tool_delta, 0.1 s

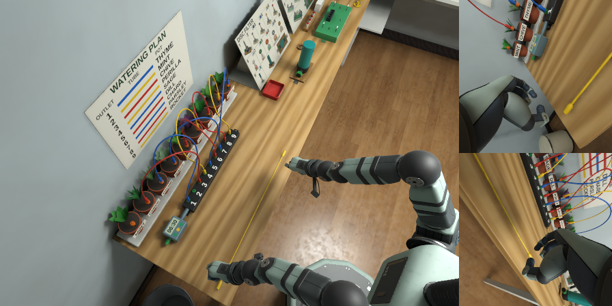R 260 1058 503, 16 94 30, -89 0 46, 10, tips 15 23 90, 14 56 91, 6 36 62, -9 34 55. L -47 1059 102, -16 94 -30, 89 0 -46, 10, tips 15 -23 90, 14 -56 92, 5 -36 62, -8 -34 55. Base. Camera 1151, -1 88 48, 100 1 0

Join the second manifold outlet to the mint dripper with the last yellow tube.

R470530532500500500501t501499500i500501500m500500500r500500500 L501504520500500500501t500500500i500499500m500500500r500500500 B500500500
